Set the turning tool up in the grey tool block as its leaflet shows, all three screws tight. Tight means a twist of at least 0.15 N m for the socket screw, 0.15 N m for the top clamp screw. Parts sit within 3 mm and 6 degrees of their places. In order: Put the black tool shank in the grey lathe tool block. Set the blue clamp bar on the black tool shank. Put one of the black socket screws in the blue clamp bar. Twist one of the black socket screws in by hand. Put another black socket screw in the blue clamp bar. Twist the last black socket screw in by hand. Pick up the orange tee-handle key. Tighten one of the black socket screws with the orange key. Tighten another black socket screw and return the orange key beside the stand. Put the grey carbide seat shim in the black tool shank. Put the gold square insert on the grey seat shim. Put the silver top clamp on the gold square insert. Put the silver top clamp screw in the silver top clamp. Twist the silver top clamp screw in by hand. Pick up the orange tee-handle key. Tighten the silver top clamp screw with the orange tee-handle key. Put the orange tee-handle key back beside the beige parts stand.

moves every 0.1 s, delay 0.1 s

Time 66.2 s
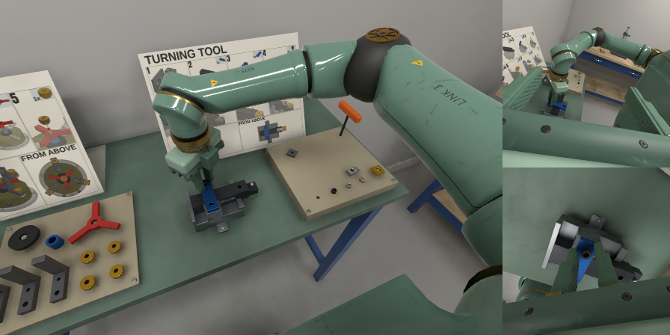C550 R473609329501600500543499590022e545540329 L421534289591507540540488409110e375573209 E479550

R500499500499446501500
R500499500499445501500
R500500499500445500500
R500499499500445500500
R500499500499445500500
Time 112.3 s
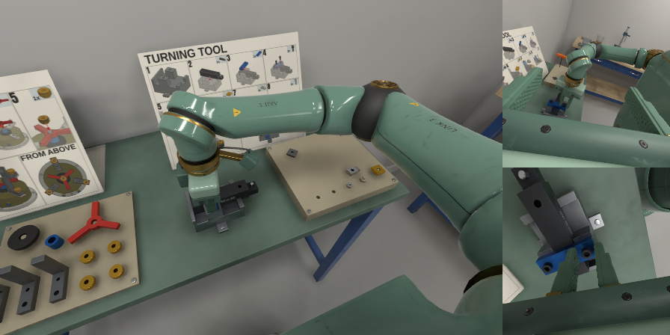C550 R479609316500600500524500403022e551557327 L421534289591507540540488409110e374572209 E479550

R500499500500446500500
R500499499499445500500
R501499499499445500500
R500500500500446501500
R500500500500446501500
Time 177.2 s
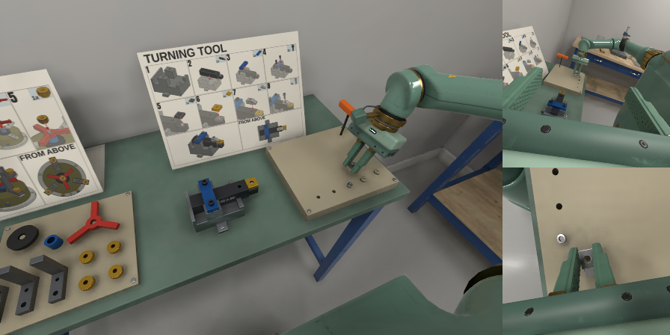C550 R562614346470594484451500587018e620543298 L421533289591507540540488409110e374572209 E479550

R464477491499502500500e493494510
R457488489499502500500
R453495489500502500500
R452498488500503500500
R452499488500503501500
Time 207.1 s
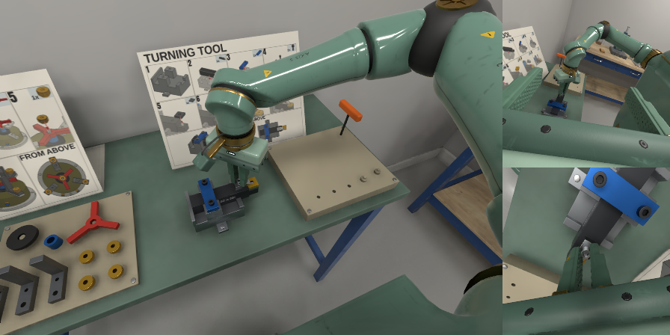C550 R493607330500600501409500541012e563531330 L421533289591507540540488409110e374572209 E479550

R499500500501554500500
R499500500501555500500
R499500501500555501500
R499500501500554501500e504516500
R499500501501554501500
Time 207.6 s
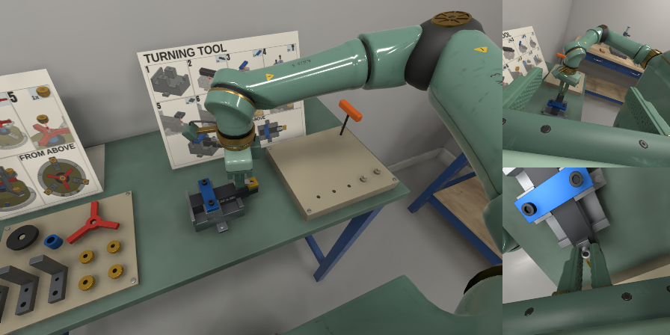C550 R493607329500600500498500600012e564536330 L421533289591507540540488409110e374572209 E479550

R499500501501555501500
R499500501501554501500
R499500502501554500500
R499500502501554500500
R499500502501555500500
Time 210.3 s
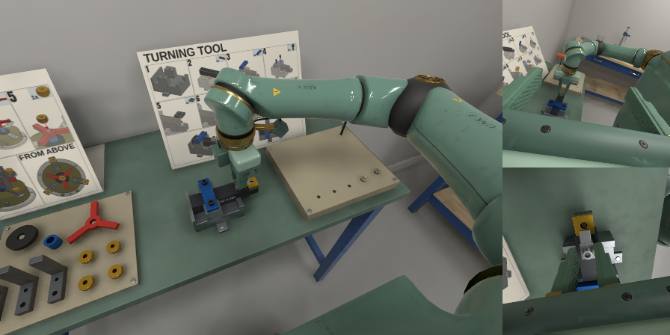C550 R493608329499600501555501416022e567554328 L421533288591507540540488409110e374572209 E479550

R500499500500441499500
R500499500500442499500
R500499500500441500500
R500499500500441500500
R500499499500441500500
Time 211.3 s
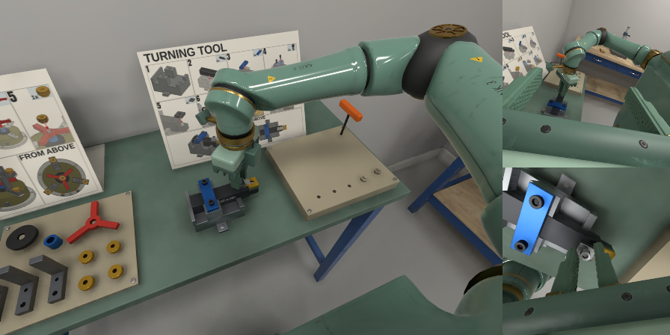C550 R493607330500600501532499595022e565538330 L421533288591507540540488409110e374572209 E479550

R501499500500441500500
R500500500500441500500
R500500500500441500500
R500499500500441500500
R500499499500441500500
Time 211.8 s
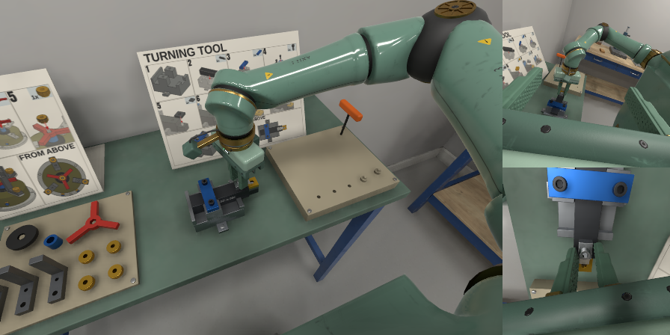C550 R493608330500600501429499570022e564532330 L421533288591507540540488409110e374572209 E479550

R500500499500441499500
R500499500500441499500
R500499500500441500500
R501500500500445500500
R501499500500466500500
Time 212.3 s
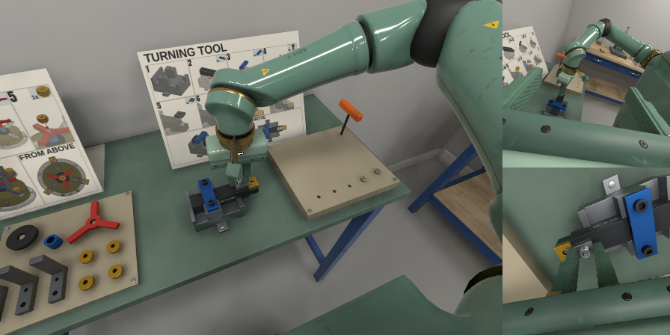C550 R493607330500600501406500466022e562527329 L421533288591507540540488409110e374572209 E479550

R500499500500487500500
hold
hold
R500500499500524500478
R500500499500547500500
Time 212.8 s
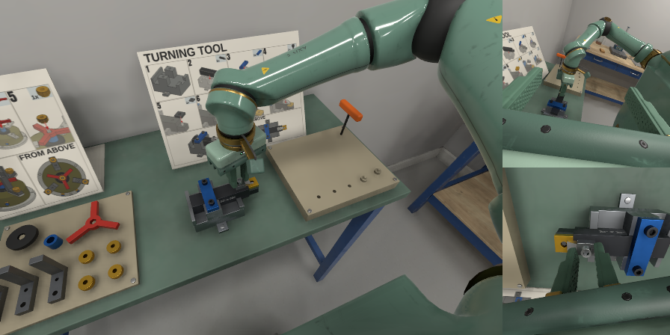C550 R493607330499600501421500439022e561525329 L421533288591507540540488409110e374572209 E479550

R501500499500554500500
R500500499500555500500
R500500499500555500500
R500500499500555501500
R499500499500554501500
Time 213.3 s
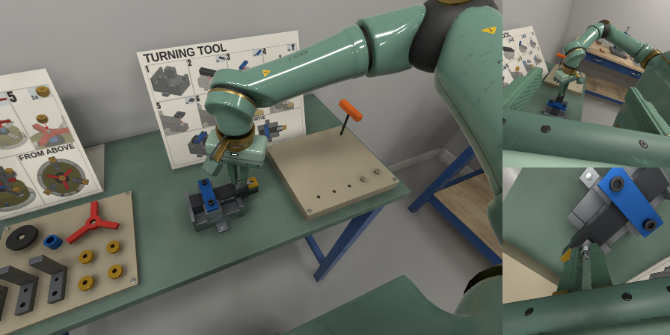C550 R493607330500600501405500530012e562529329 L421533288591508540540488409110e374572209 E479550

R499500499500554501500
R499499500500554501500
R498499500500555501500
R498499500501555501500
R498499501501555501500
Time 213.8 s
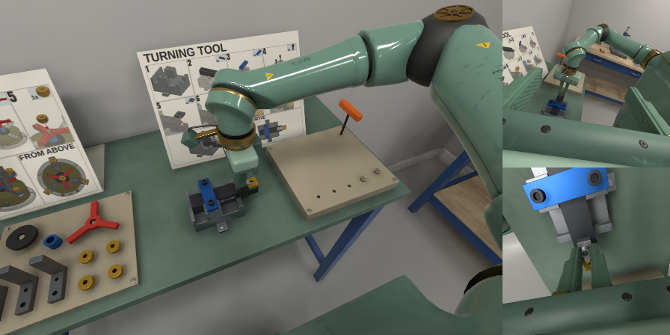C550 R494607329500600500477500597012e564534330 L421533288591508540540488409110e374572209 E479550

R498499501501554501500
R498499501501554501500
R498499502501554501500
R498499502501554501500
R498499502501555501500
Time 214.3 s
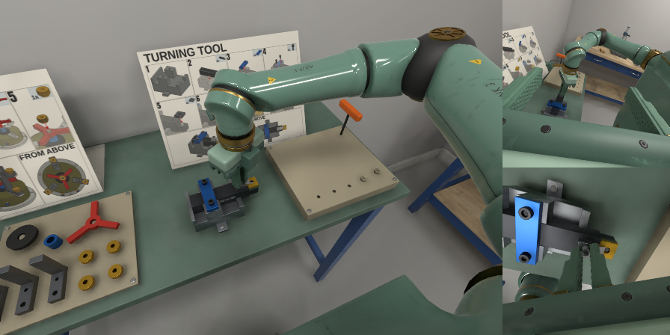C550 R494607329500600500572500570012e565541330 L421533288591507540540488409110e374572209 E479550

R499499502501554501500
R499499503501555501500
R499499503501555501500
R500499503501554500500e501516498
R500499503501554500500
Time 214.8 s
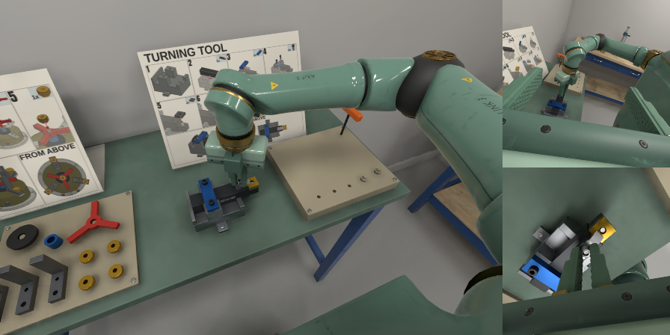C550 R493608329500600500597500474012e566548329 L421533289591507540540488409110e374572209 E479550

R500499503501555500500
R501499502501555500500
R501499502501555500500
R501499502501551500500
R501499502501532500500
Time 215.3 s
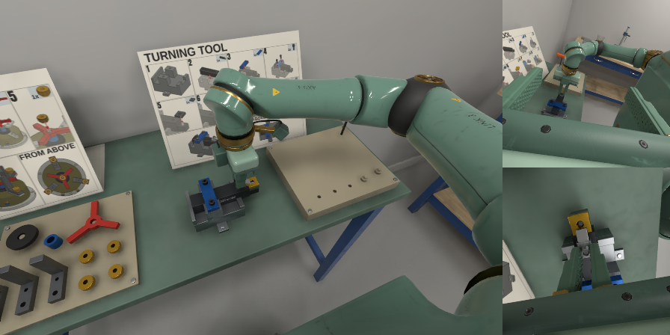C550 R493607329500600500527500404012e566556327 L421533288591507540540488409110e374572209 E479550

R501499501501511500500
hold
hold
R502499501500477500510
R502499501500454500500
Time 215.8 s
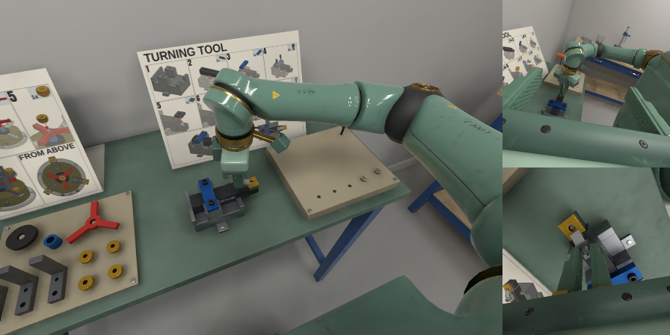C550 R493607329500600500499500400012e566558327 L421533288591507540540488409110e374572209 E479550

R502499501501445500500
R500499500501444500500
R500499500500445499500
R500499500500445499500
R500500500500445500500
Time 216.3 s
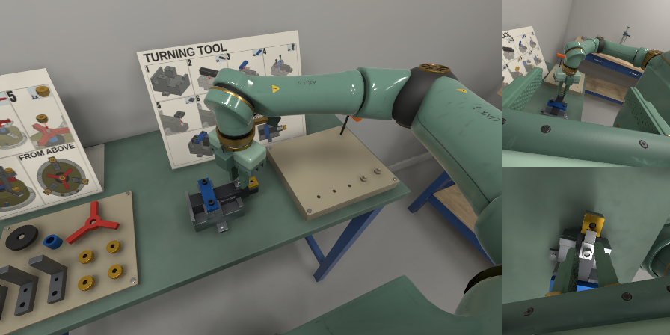C550 R493607329500600501575501434022e566550329 L421533288591507540540488409110e374572209 E479550

R501500499500446500500
R501499499500446500500
R500499500500446500500
R500499500500445500500
R500499500500446500500
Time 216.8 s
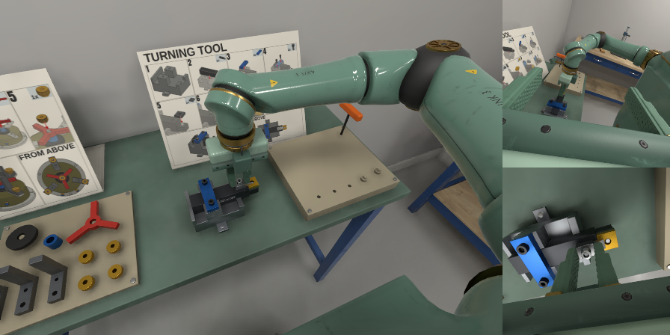C550 R493607330500600501591500541022e566543330 L421533288591507540540488409110e374572209 E479550

R500499500500446500500
R500500499500446499500
R500500499500445499500
R500499500500445500500
R501499500499445500500
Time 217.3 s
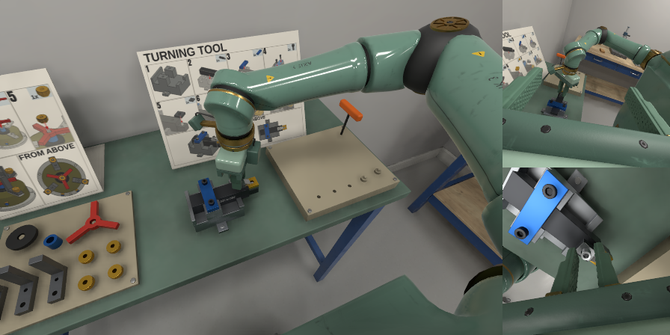C550 R493607329500600501512499599022e564536330 L421533288591507540540488409110e374572209 E479550

R501499499499445500500
R500499500500445500500
R500500500500445500500
R500500500500445500500
R500499499500446500500
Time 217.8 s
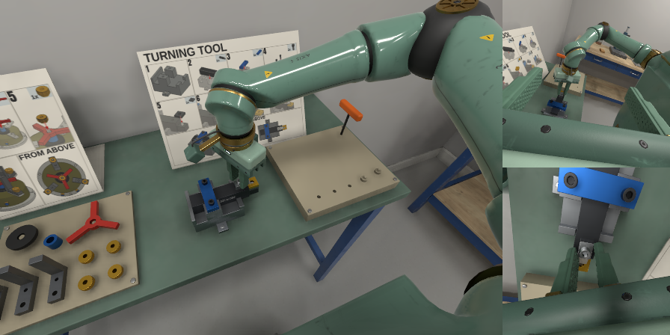C550 R493607330499600501420499560022e563531330 L421533288591507540540488409110e374572209 E479550

R500499499500446500500
R500499500500445499500
R501499500500446499500
R500499500500450500500
R500500499500468500500
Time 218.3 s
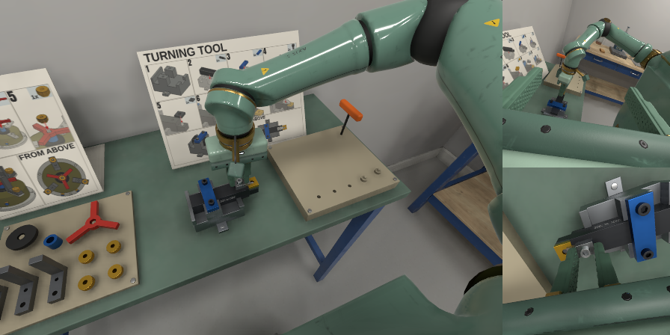C550 R493607330500600501407500462022e561526329 L421533288591507540540488409110e374572209 E479550

hold
hold
R501499500500500500500
hold
hold
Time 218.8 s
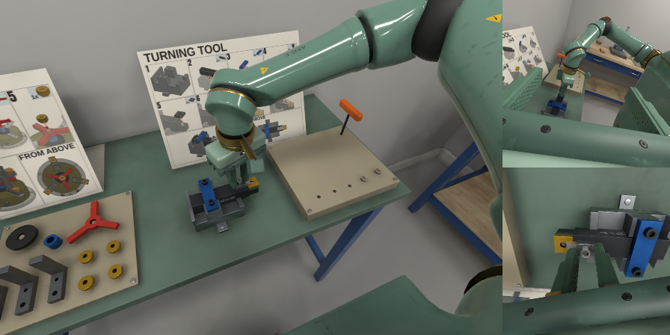C550 R493607329500600501422500438022e561525329 L421533288591507540540488409110e374572209 E479550

R500500500500523500478
R500500500500546500500
R500500500500555500500
R500500500500555500500
R500500500500555501500
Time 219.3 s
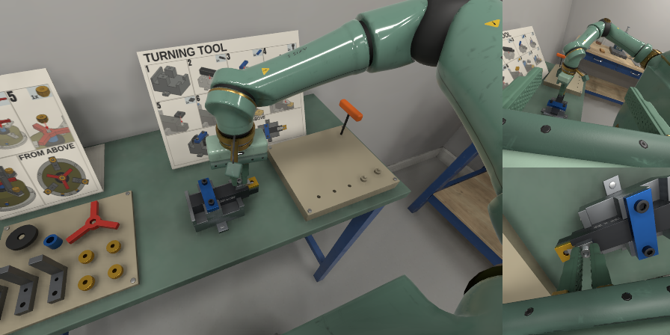C550 R493607330500600501401500487012e562527329 L421533288591507540540488409110e374572209 E479550

R500500500500555501500
R499500500500555500500
R499500500501555500500
R499500500501554501500
R499500500501554501500
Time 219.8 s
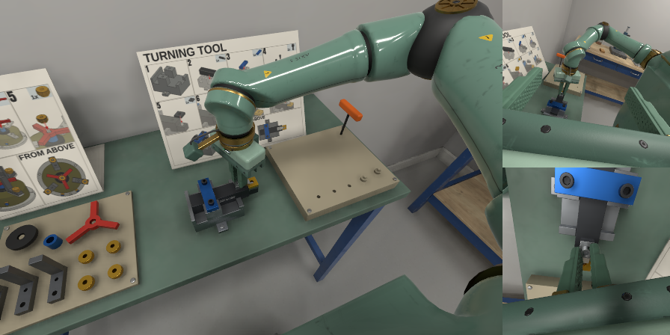C550 R493607329500600501439500579012e563532330 L421532288591508540540488409110e374572209 E479550

R499500500500554501500
R499500501500555501500
R499500501501555501500
R499500501501555501500
R499500501501555501500
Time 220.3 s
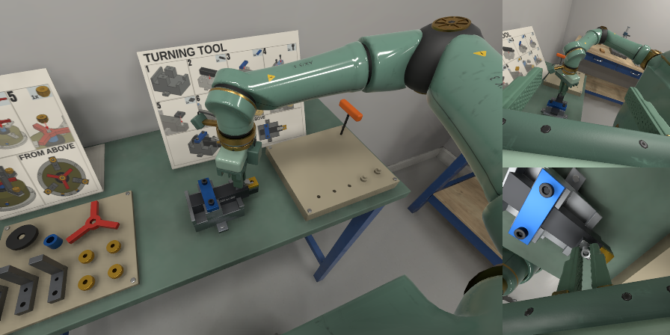C550 R494607329500600500537500593012e565538330 L421532288591507540540488409110e374572209 E479550

R499500502500554500500
R499500502500555500500
R499499502501555501500
R499499502501555501500
R500499502501554500500e501517498
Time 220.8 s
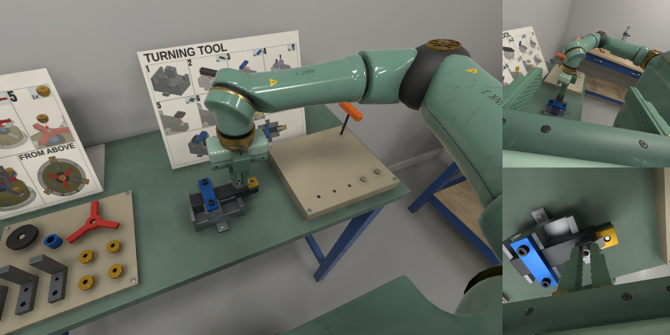C550 R493607329500600500599500515012e566544330 L421533288591507540540488409110e374572209 E479550

R500499502501554500500
R500499502501555500500
R500499502501555500500
R500499502501555500500
R501499502501555501500
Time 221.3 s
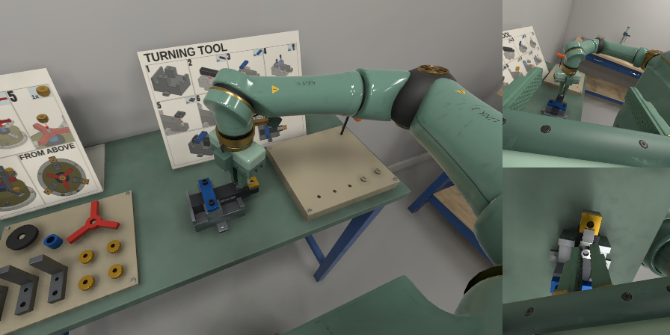C550 R493607329500600500564500423012e566553328 L421532288591507540540488409110e374572209 E479550

R501499502501551501500
R501499501501532500500
R501499501500512500500
hold
hold
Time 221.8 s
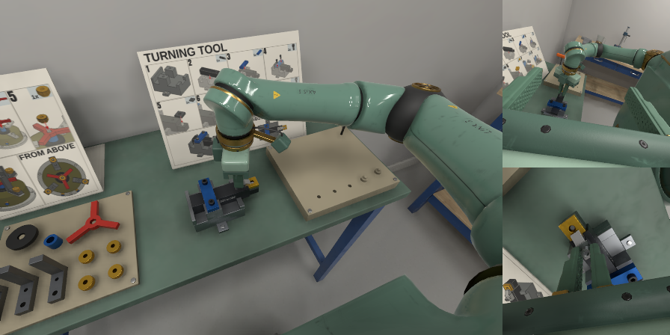C550 R493607329499600501499501400012e566558327 L421533288591507540540488409110e374572209 E479550

R501500500
hold
hold
hold
R500500500500500500500
hold
hold
hold
R501500500500500500510
R501500500500500500509
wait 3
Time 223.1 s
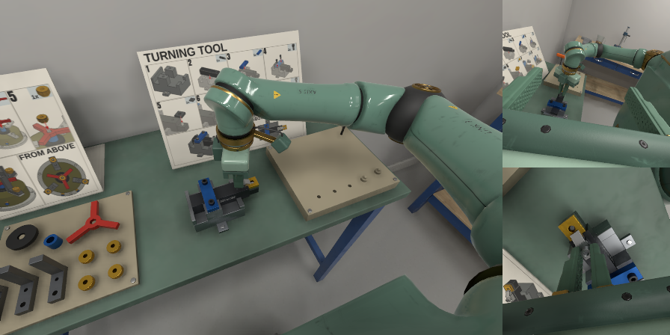C550 R493607329499600500498500400020e566558327 L421533288591507540540488409110e374572209 E479550

hold
R500498499
R500494500500499500500
R501489501
R503482502501497500500
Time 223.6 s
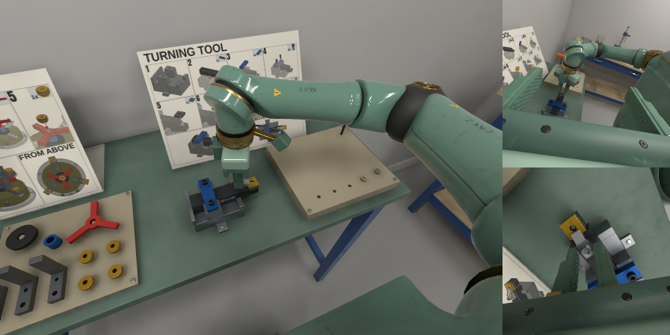C550 R493606329499600500499500400021e566558327 L421533288591507540540488409110e374572209 E479550

R506476505501495500500
R514470510500491500500
R522468516499486500500
R528476520499480500500
R530488522500476499500
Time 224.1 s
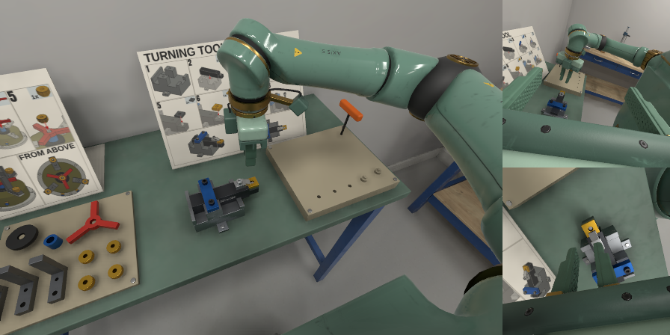C550 R501592335499600501517501402021e572548328 L421533288591507540540488409110e374572209 E479550

R532496524500475499500
R534498525500475500503
R534499525500475500500
R535499525500475500500
R534499525500475500500
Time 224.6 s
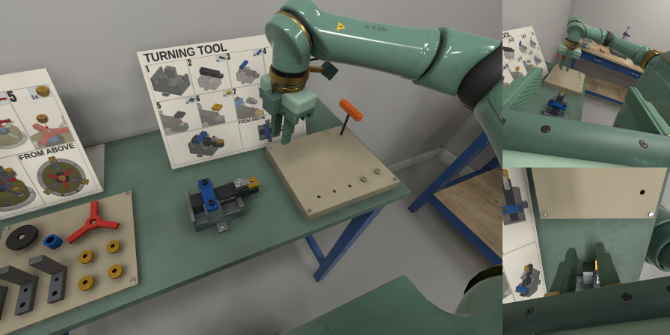C550 R518590349499600500561500420024e586541325 L421533288591507540540488409110e374572209 E479550

R534500525500475500500
R534499526500474500500
R534499525501474500504
R534499525501475500500
R534500525500475499500
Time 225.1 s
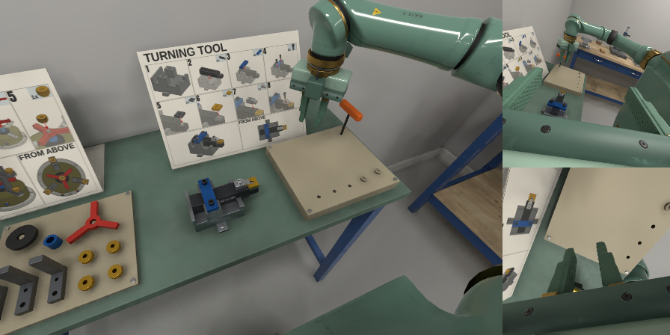C550 R537590363499600500590501457028e596537320 L421533288591507540540488409110e374572209 E479550

R534500526500475499500
R533500525501475500504
R533500525501475500500
R534501525501474500500
R533502524501475500500
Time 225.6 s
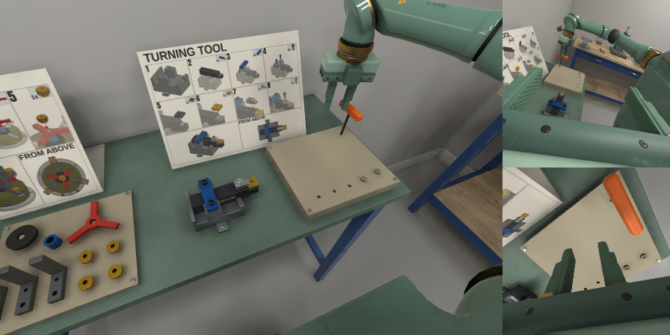C550 R554590376500600500600500499032e599535318 L421533288591507540540488409110e374572209 E479550

R530503522501478500504
R524504518501482499500
R516504513500487499500
R507502506
hold
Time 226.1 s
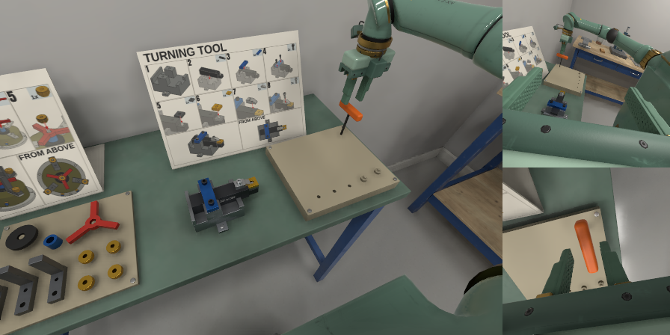C550 R568592387500600499593500536036e597535319 L421533288591507540540488409110e374572209 E479550

R500499499501500500500
hold
R500500500
R500502500
R499510499
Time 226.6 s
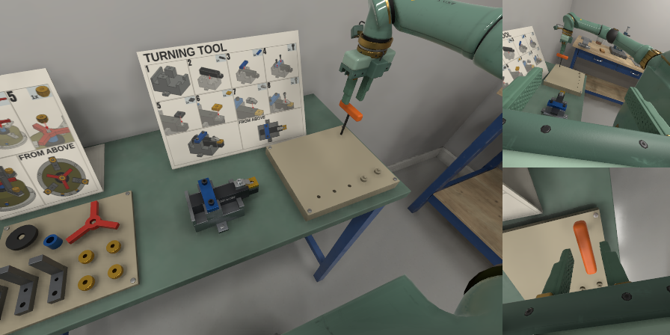C550 R568592387500600500593500536036e597535319 L421533288591507540540488409110e374572209 E479550

R499519498
R499525499
R500526500
R500524499
R500519499
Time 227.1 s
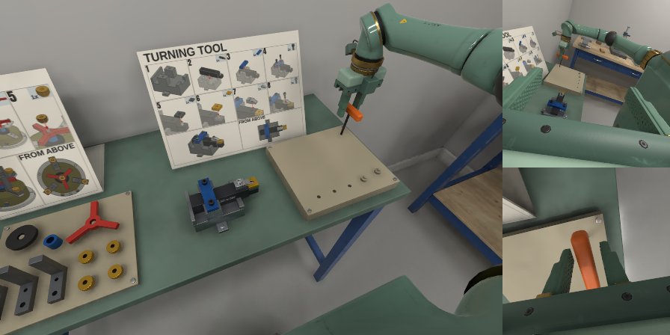C550 R568604387500600500593500536036e596540320 L421533288591507540540488409110e374572209 E479550

R500510499
hold
R500499500
hold
R500499500500500500464
hold
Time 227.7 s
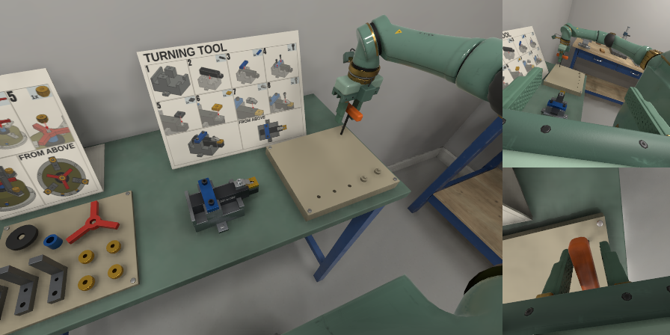C550 R568608387500600500593500536036e596542320 L421533288591507540540488409110e374572209 E479550

hold
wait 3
R500498499
R500490499
R500481500
R500474500
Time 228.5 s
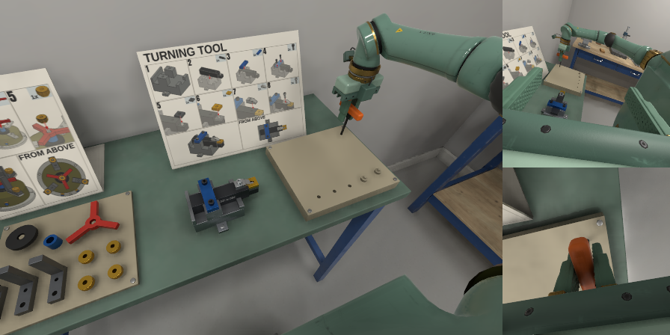C550 R568607386500600500593500536018e596541320 L421533288591507540540488409110e374572209 E479550

R500472499
R500475499
R500481500
R500490500
hold
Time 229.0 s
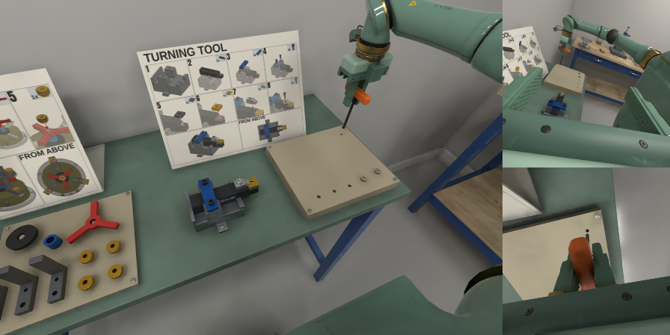C550 R568593387500600500593500536018e597536319 L421533288591507540540488409110e374572209 E479550

hold
R495490495500495500500
R488480490500490500500
R479476483500485500500
R471478477499479500500
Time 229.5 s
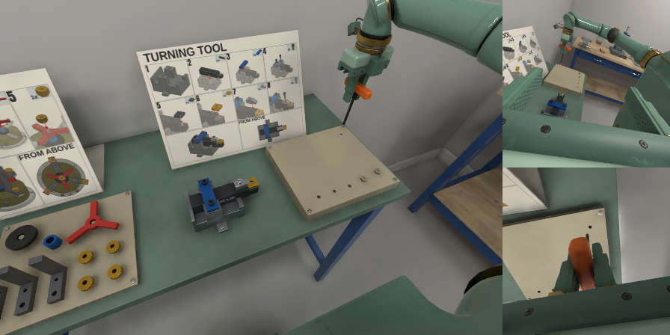C550 R565589385500600501590500543018e598533319 L421533288591507540540488409110e374572209 E479550

R467485474499475500500
R465493473499473501500
R464498472499473501500
R463499472500473500500
R463499472500472500500
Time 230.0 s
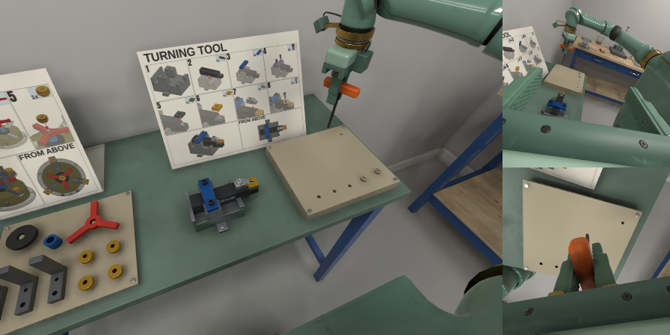C550 R548582371500600500562500578018e598530318 L421533288591507540540488409110e374572209 E479550

R463499471499472501500
R464499471499473501500
R464499472499473500500
R463500472499472500500
R463500472499473501500
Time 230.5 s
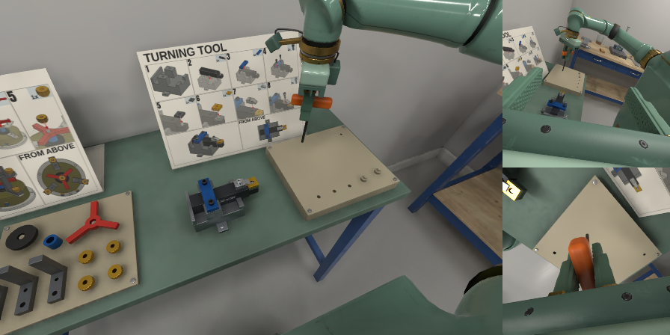C550 R530582357500600500520499598018e592528321 L421533288591507540540488409110e374572209 E479550

R464500472500473501500
R465500472500473500500
R464500472500473500500
R464500472499473501500
R465502472499473501500
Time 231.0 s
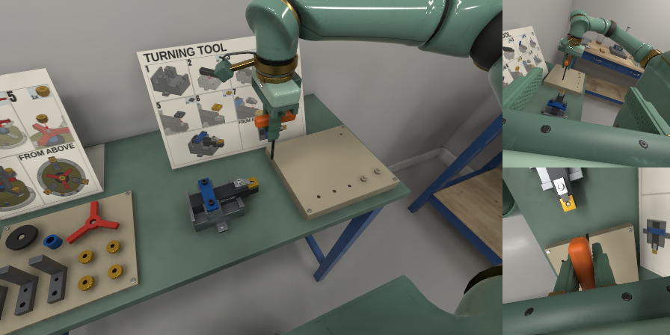C550 R508582341501600500464500593018e579526326 L421533288591508540540488409110e374572209 E479550

R467503474500475501500
R473504479500480500500
R482504485500486500500
R491502492500493501500
hold
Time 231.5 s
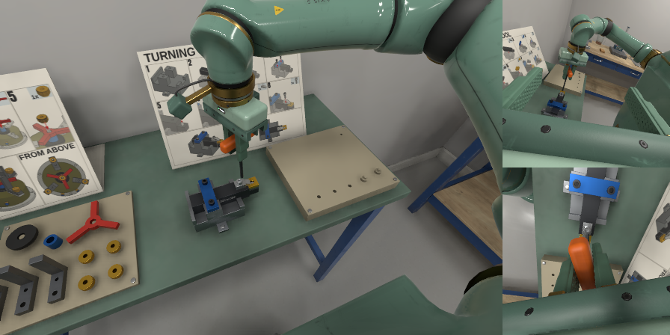C550 R493584328501600500429500571018e565526329 L421533288591507540540488409110e374572209 E479550

hold
R500499500500500500500
R500500500
R501501500
R501502500
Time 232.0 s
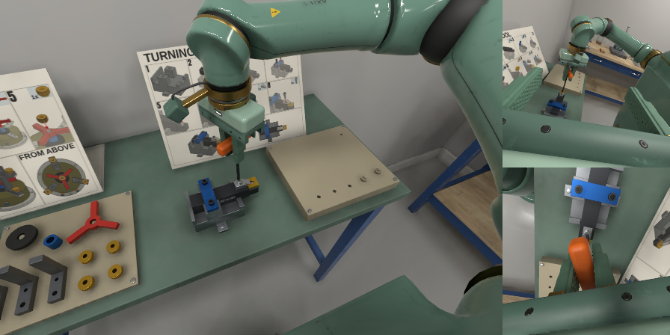C550 R492584328500600500428500569018e565526329 L421533288591507540540488409110e374572209 E479550

R501503500
R500504499
R500504499
R500504499
R500499500
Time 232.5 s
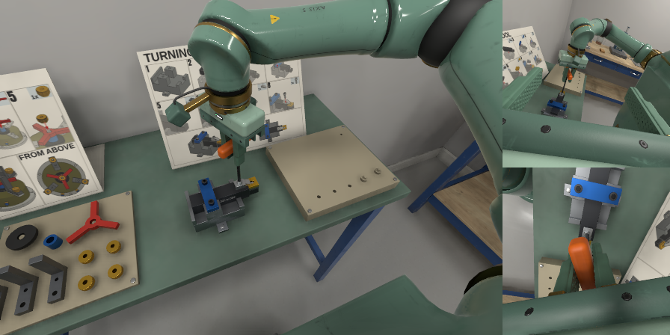C550 R492586328500600500428500569018e565527329 L421533288591507540540488409110e374572209 E479550

hold
hold
hold
hold
hold
R500499500500504500500
